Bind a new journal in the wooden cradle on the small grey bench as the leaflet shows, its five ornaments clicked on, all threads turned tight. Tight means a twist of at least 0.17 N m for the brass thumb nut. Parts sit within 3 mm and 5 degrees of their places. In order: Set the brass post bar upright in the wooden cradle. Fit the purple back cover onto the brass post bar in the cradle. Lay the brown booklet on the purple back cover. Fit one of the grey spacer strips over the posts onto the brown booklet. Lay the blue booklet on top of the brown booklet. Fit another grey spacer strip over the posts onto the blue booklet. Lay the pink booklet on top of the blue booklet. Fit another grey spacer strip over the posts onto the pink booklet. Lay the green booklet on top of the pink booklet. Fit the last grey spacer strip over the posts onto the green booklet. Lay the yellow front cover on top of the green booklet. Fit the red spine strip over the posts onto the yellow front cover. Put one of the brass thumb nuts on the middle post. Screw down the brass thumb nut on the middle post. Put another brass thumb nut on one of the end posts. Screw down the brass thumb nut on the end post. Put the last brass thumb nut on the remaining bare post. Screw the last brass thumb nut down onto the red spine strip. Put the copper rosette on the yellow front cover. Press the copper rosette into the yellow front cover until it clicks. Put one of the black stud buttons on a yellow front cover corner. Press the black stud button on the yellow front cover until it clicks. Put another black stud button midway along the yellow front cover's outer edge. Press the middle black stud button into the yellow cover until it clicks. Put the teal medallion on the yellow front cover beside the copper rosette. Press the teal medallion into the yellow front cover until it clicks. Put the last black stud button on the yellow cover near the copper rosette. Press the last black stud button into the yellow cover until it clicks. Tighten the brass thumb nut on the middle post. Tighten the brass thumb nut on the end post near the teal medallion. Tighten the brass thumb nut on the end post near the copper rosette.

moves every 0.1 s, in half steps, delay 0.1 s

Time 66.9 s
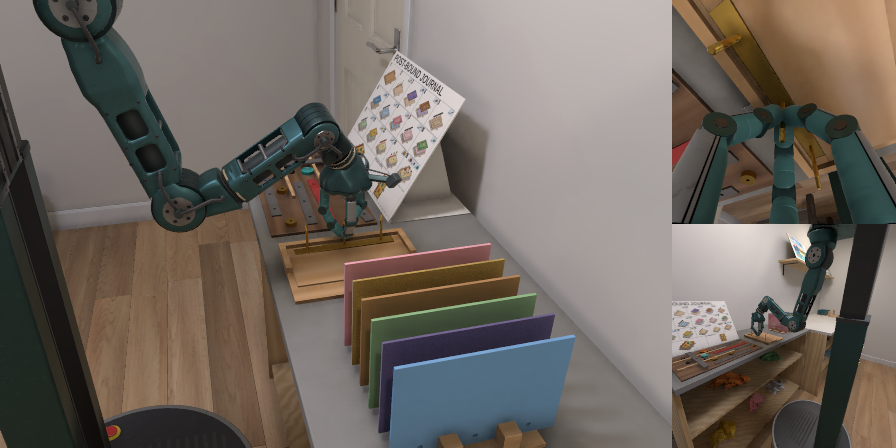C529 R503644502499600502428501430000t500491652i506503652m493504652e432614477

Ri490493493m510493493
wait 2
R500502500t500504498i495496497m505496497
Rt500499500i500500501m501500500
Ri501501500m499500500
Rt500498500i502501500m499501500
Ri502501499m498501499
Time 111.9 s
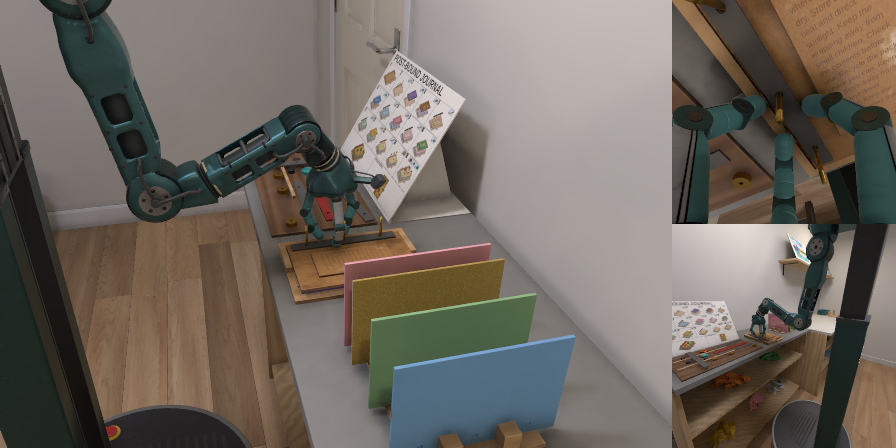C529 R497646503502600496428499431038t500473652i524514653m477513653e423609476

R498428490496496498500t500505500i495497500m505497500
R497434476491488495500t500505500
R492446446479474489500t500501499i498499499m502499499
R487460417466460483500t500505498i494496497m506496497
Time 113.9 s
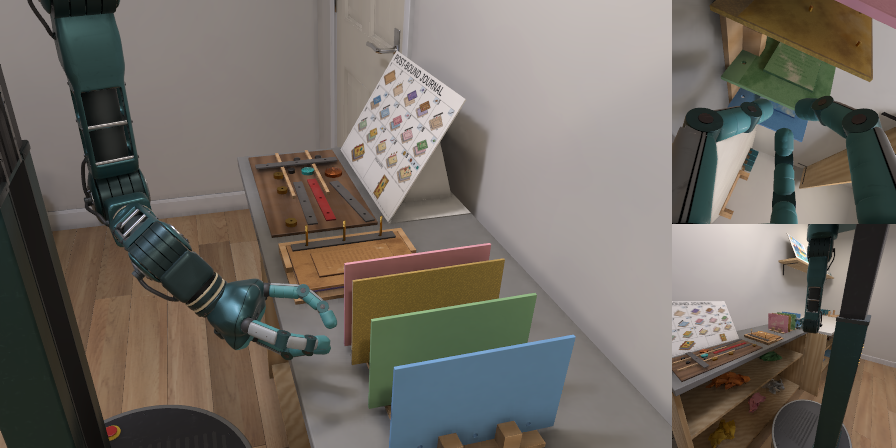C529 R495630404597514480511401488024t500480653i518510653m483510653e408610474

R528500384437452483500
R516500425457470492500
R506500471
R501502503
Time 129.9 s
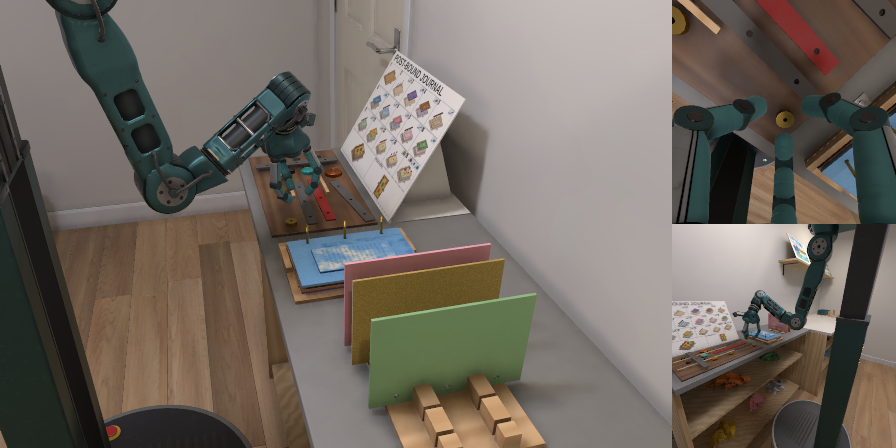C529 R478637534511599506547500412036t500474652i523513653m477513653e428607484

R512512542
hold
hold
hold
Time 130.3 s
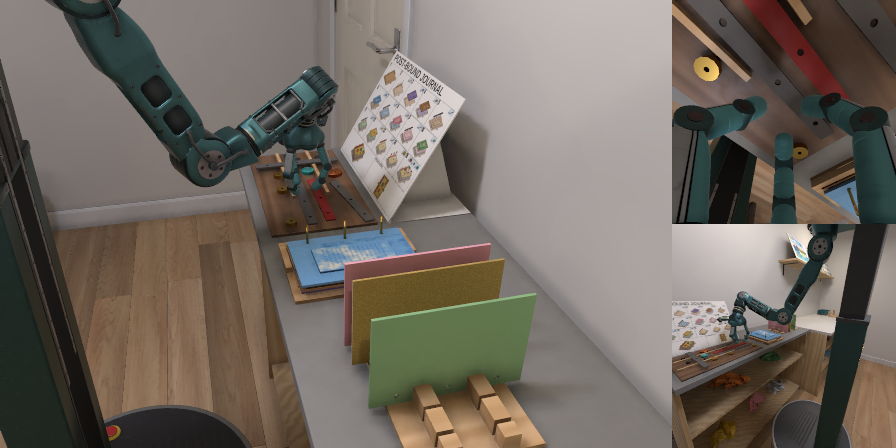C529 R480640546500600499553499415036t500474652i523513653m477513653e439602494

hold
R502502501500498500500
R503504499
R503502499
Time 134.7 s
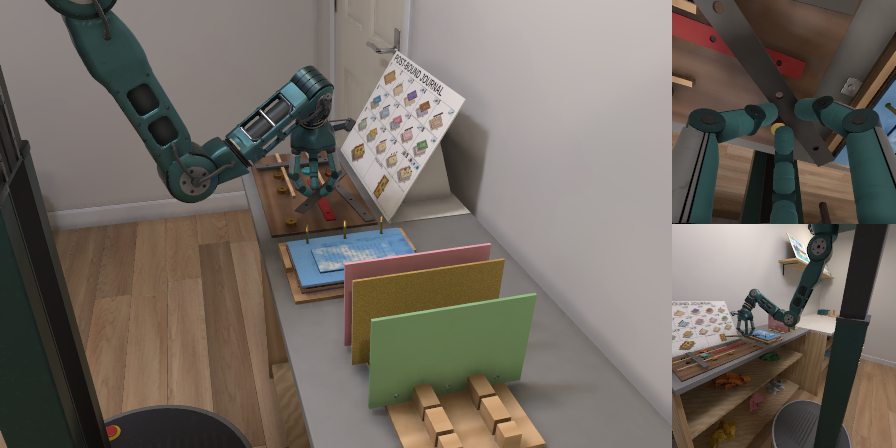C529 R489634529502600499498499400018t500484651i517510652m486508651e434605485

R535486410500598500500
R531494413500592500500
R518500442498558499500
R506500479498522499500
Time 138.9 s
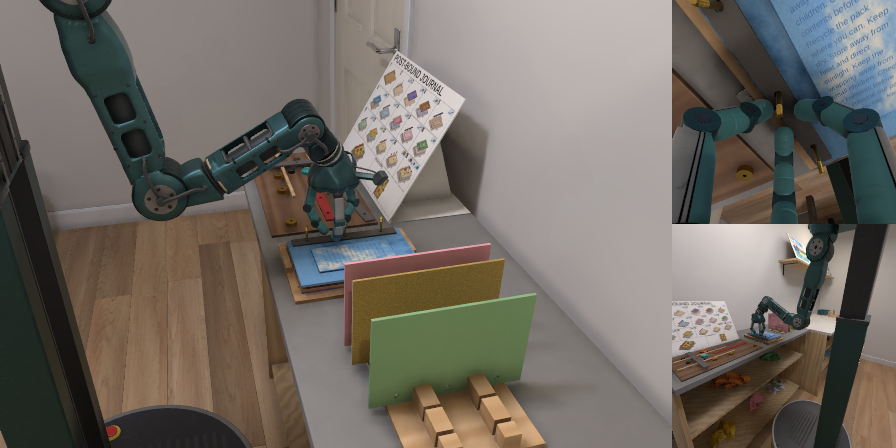C529 R497644503500600497427498432026t500478652i518511652m483510651e425608477

hold
hold
hold
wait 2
R500470500
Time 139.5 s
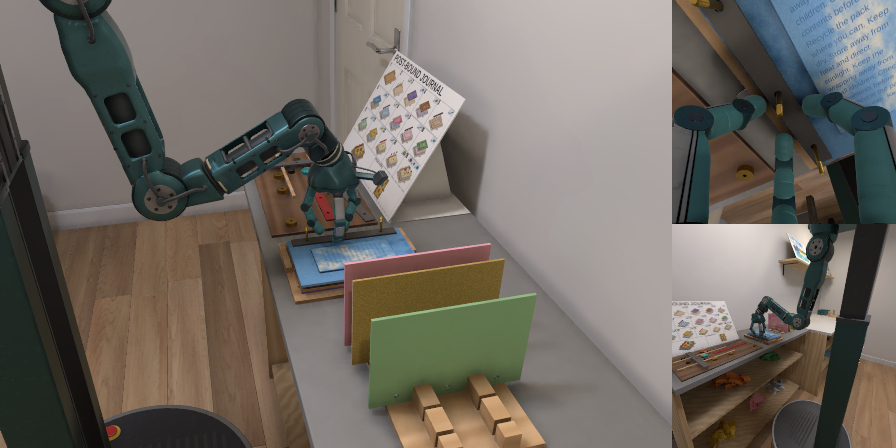C529 R497644503500600496427498432038t500473653i524514653m477513653e425608477

R499442497496498498500t500503500i497498500m503498500
R499430484489488495500t500506500i495497500m505497500
R498438470480476492500
R496450446465458489500t500502499i498499499m502499499
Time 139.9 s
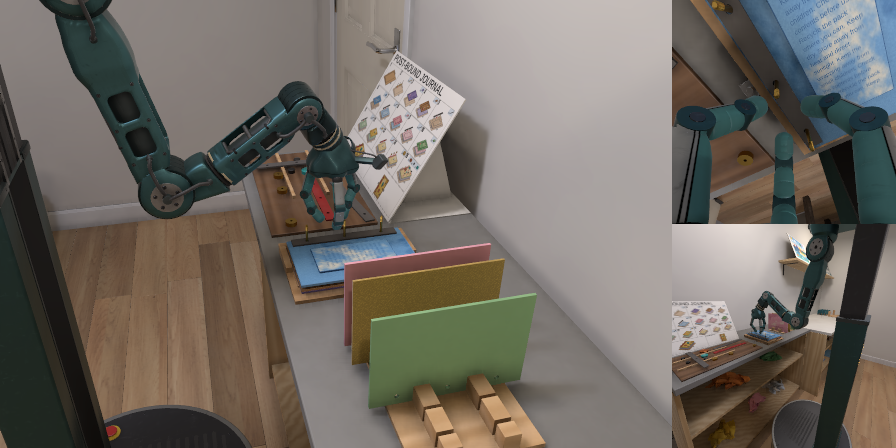C529 R497634502502600493429497430033t500476653i522513653m479512653e428608477

R494462427454442485500t500505498i493496497m507496497
R494476416447432482500t500502499i498499499m502499499
R493490409445428481500t500505499i494497498m506497498
R492502406444426482500t500504499i496498498m504498498
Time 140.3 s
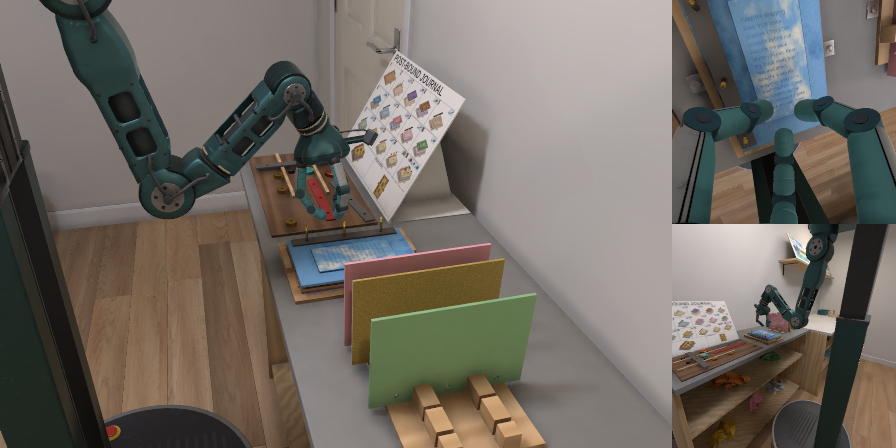C529 R497626487520593468458479412021t500481651i516509651m484509651e426608477

R493510404444424482500
R493516404446424483500t500496501i504502502m496502502
R493520404445424485500t500495502m495503503
R492518410446428486500t500496502
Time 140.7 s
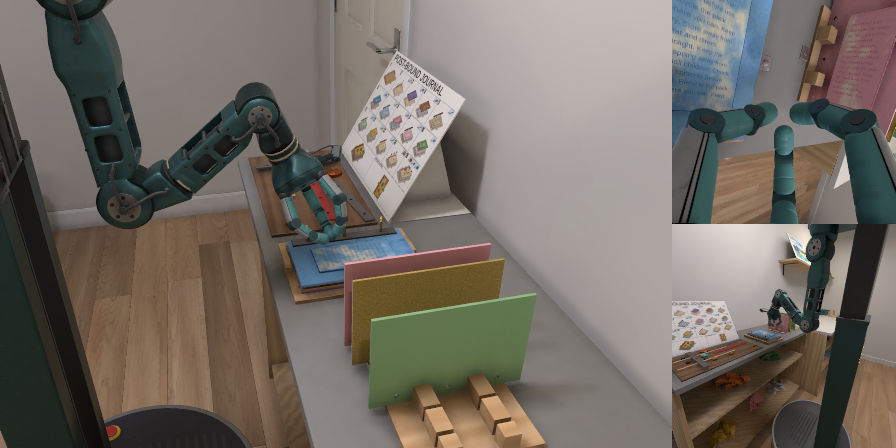C529 R496627467553572455501447415015t500483651i514508650m487508650e410610472

R488514418449432485500
R487508424450436483500
R487504428449440481500
R486502435447442480500
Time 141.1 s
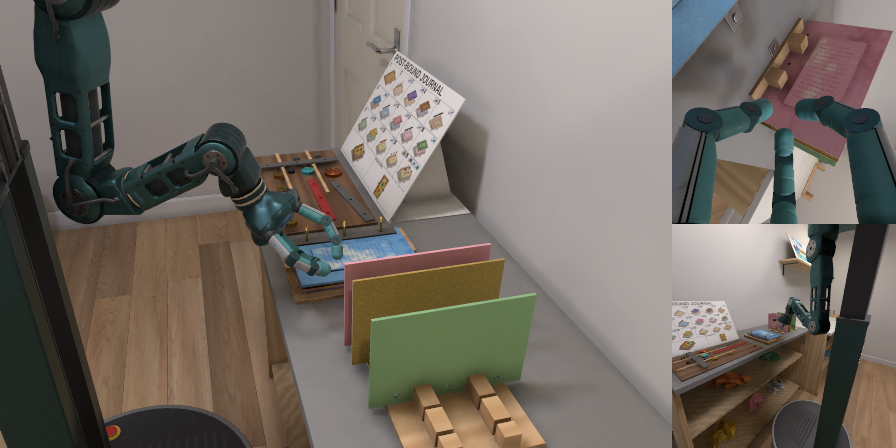C529 R495629449580550466529420448024t500479653i518510652m483510652e394609476

R486500439447444477500
R487500442446448474500
R488502444445450472500
R488504449444450469500
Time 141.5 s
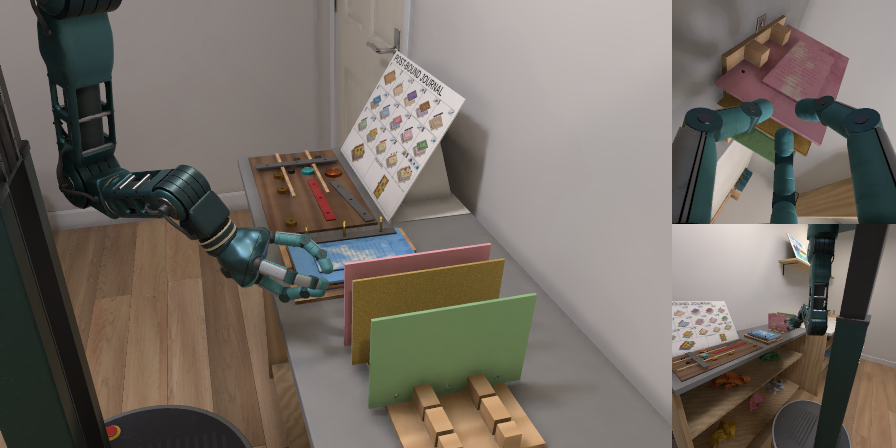C529 R492629437596527488526404493024t500479653i518510652m483510652e393607486

R491504461456464475500
R494502481477482488500
hold
hold
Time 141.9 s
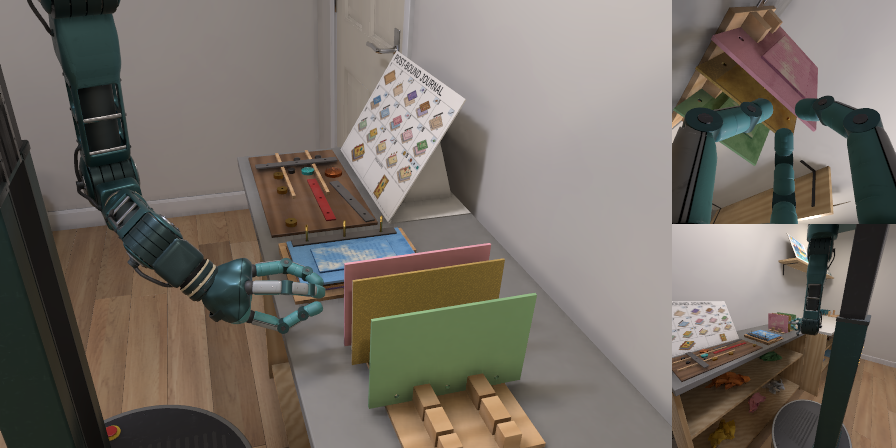C529 R490629429599509507507404525024t500479653i518510652m483510652e400608486

hold
hold
R498504481475482487500
R495506461451464473500
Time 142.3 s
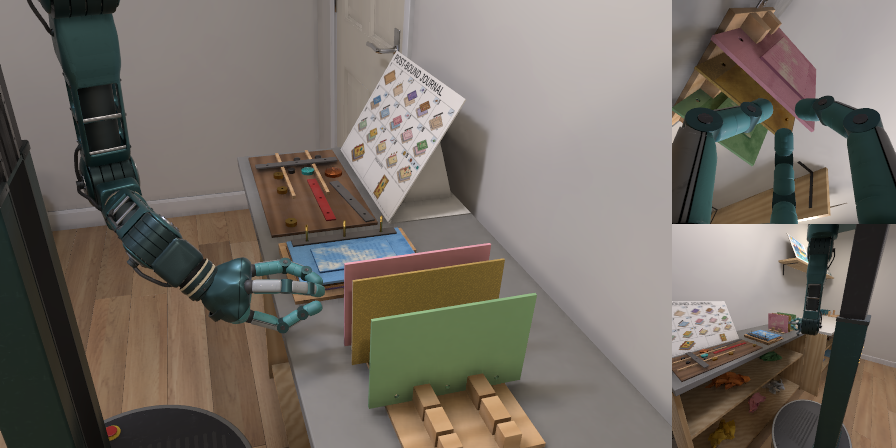C529 R490629430599510508507404526024t500479653i518510652m483510652e400608486

R494506463458470476500
R497502485480486490500
hold
hold
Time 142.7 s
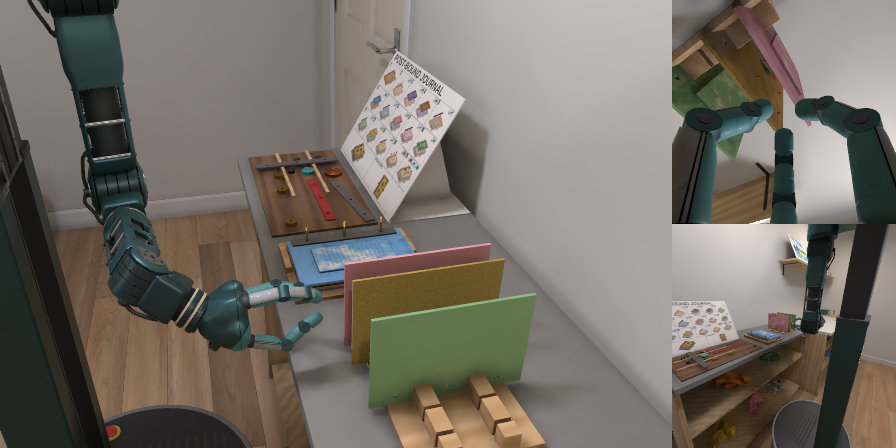C529 R490630424597500525488413548024t500479653i518510652m483510652e406610480

R499500502
hold
R509502500
R526500507
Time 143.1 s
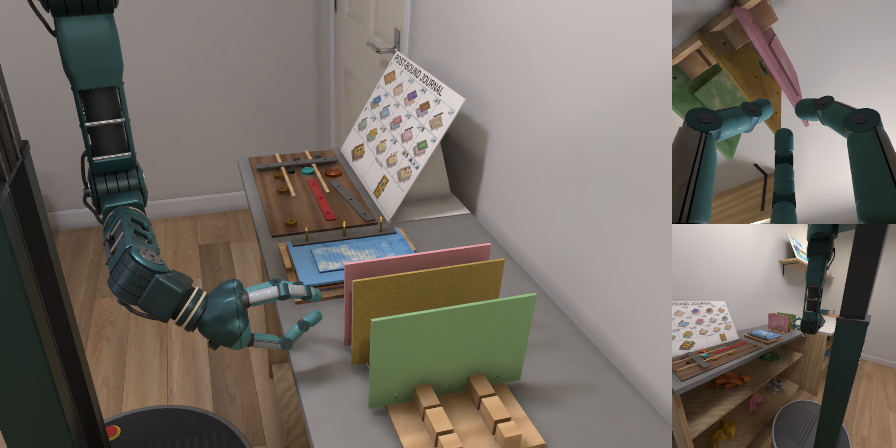C529 R489630425597500525488413548024t500479653i518510652m483510652e406610480

R541500512
R546502515
R545502512
R544500511
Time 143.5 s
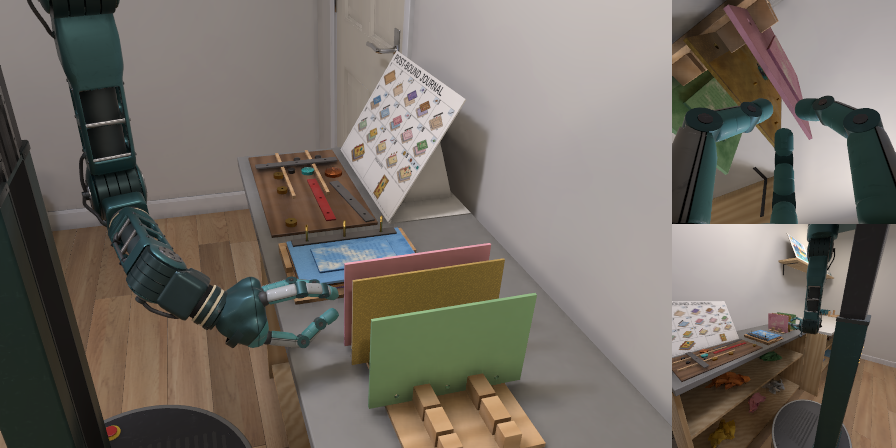C529 R497630427597500525488413548024t500479653i518510652m483510652e405610478

R536500509
R520500506
hold
hold
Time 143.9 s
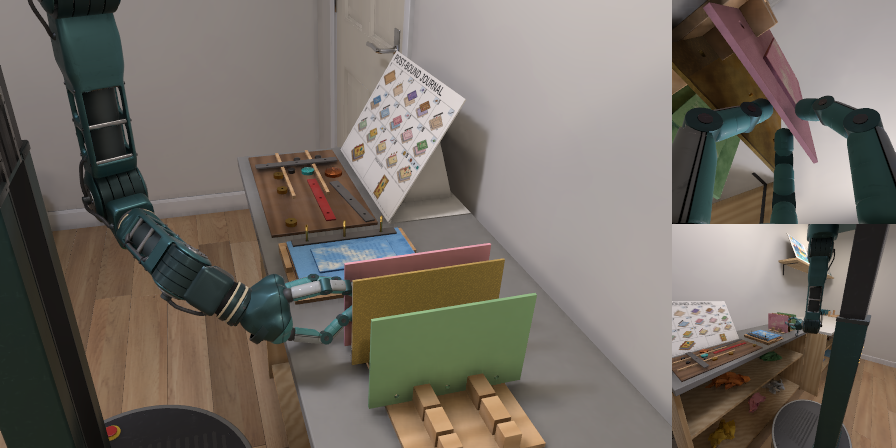C529 R504630429597500525488413548024t500479653i518510652m483510652e406610476

Rt500502500i499500500m501499500
Rt500505500i497498500m504498500
Rt500505500
Rt500506500i496498500m504498500
Rt500505500i496498500m504498500
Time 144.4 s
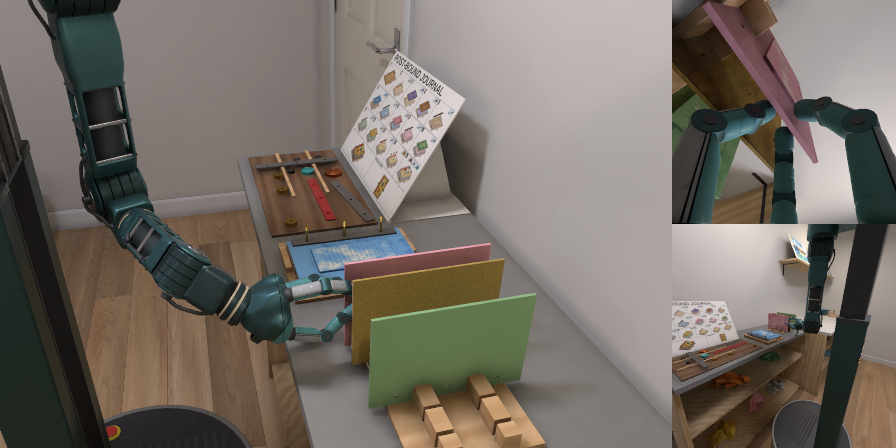C529 R504630429597500525488413548018t500484653i516509652m485509652e406610476

Rt500505500i496498500m504498500
Rt500505500i496498500m504498500
Rt500506500i496498500m504497500
Rt500500499i501500500m505497500
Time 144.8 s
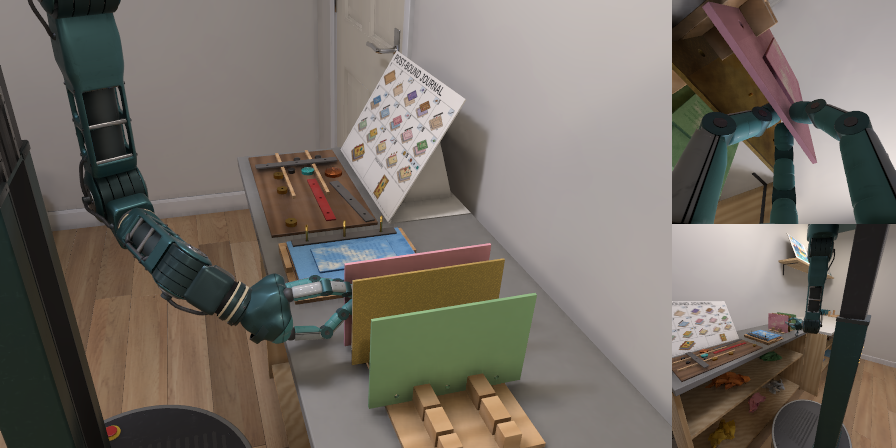C529 R504630429597500525488413548008t500489653i512507653m489506653e406610476

Rt500499499
Rt500501499i498499499
Rt500512495i485491492m512493492
Rt500523487i472484480m525486479
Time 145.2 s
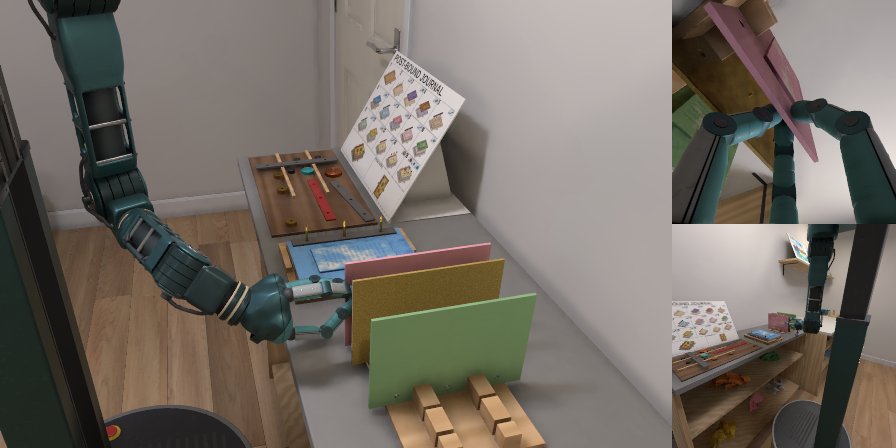C529 R504630429597500525488413548006t500490652i514508653m493504653e406610476

Rt500531478i462478466m534480465
hold
Ri464479468m533481467
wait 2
R500496500
R500486500e499486502
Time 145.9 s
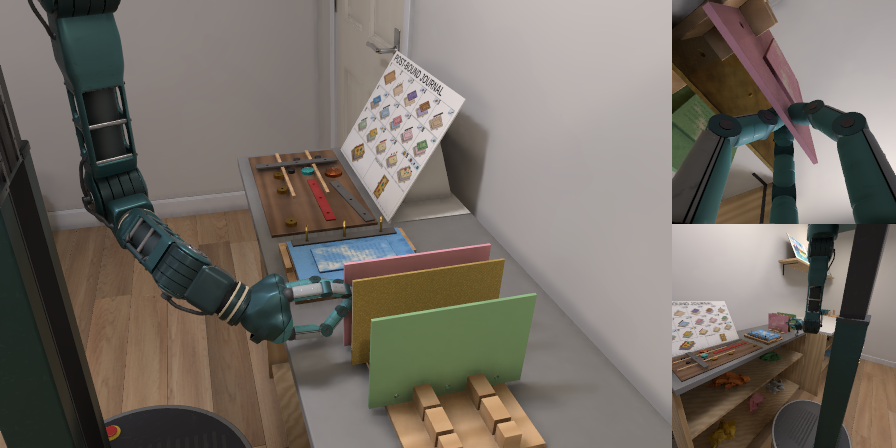C529 R504630429597500525488413548000t500494651i511506652m495503651e406610476

R500468500e499468502
R500454500e499456502
R500448500e499456502
R500450500501500498500e499458502
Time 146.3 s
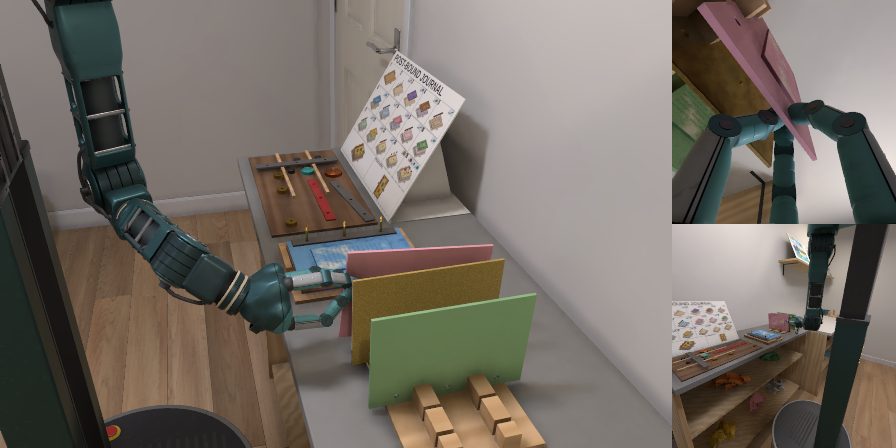C529 R504624429597500525488413548000t500494651i511506652m495503651e406605476

R500456500e499458502
R500470500e500458500
hold
hold
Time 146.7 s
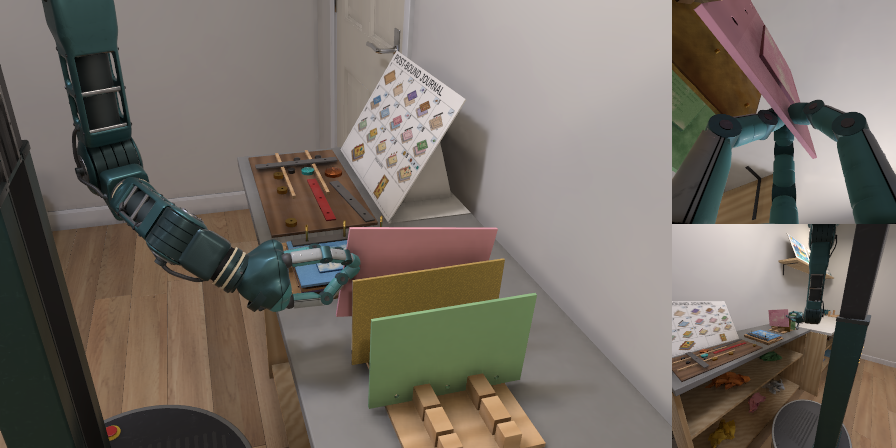C529 R504615429597500525488413548000t500494651i511506652m495503651e406596476

hold
hold
hold
R500456500501500494500
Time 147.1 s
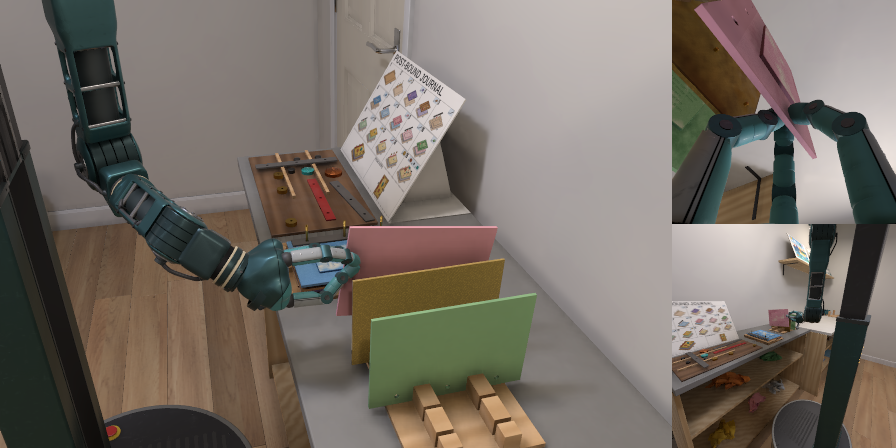C529 R504615429597500525488413548000t500495651i511506652m495503651e406595476

R500414500503500490500
R499394502503500490500
R498400504505500491500
R495418511514500491500
